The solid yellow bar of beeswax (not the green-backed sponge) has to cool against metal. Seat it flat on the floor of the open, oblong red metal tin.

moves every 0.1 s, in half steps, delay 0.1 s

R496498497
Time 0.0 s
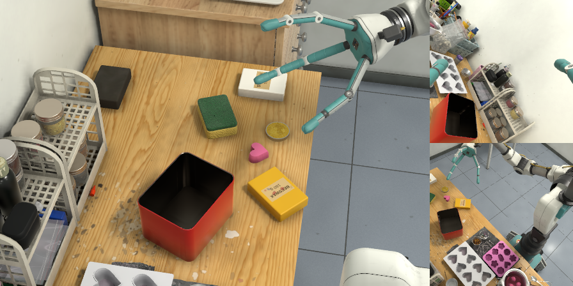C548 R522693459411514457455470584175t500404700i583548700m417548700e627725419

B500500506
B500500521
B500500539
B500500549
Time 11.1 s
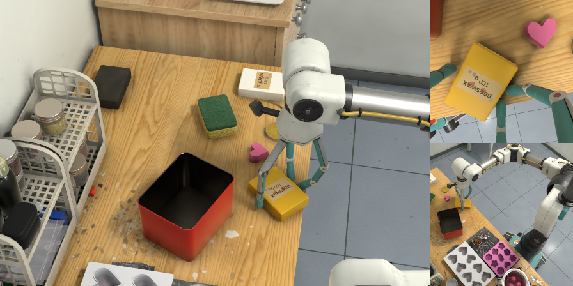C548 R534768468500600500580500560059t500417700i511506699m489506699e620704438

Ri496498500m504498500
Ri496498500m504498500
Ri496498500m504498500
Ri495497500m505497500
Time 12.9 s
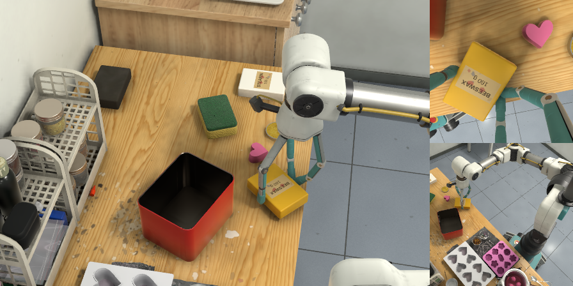C548 R534764468500600500580500560045t500422700i504501700m496501700e620703438

R480396493500488500500e490410519
R463392486500484500500e474396519
R446400480500482500500e459398516
R425418475500482500500e438420511
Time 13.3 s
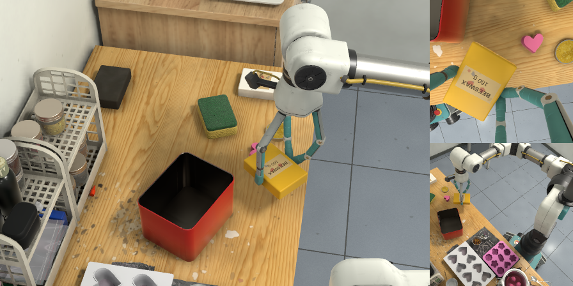C548 R531747467500600500576500565045t500423700i504501700m496501700e618689441

R409438470500482500500e419446506
R396458468500480500500e407470501
R391474464500480500500e404482495
R389488463500480500500
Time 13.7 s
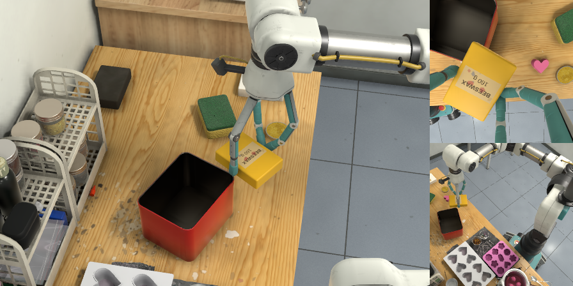C548 R516736463500600500568500573045t500423700i504501700m496501700e604678443

R389500463500482500500
R399508466501484502500
R416514471501486502500
R439518481501490502500
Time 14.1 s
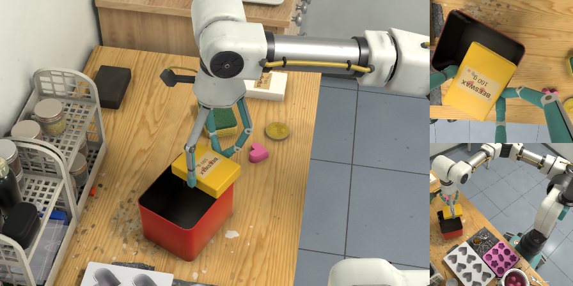C548 R497735456500600500559500581045t500422700i504501700m496501700e586676440

R460520485
R479514491
hold
hold
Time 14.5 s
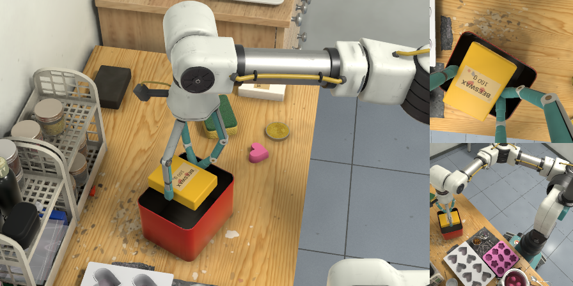C548 R488739454500600500556500583045t500422700i504501700m496501700e578678438

R499498498
hold
R499498498500498500500
R502498499
R504500500
R505504502498500501500
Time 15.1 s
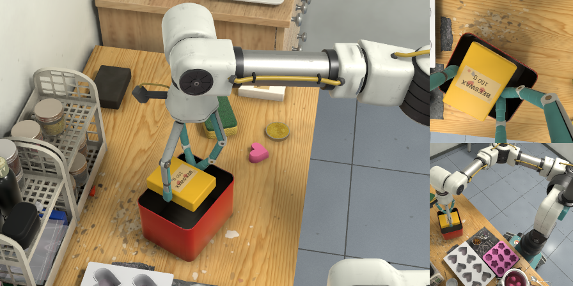C548 R488739454500600501555500583045t500423700i504501700m496501700e578678438

R505506502
R503510501
R502514499
R501518497
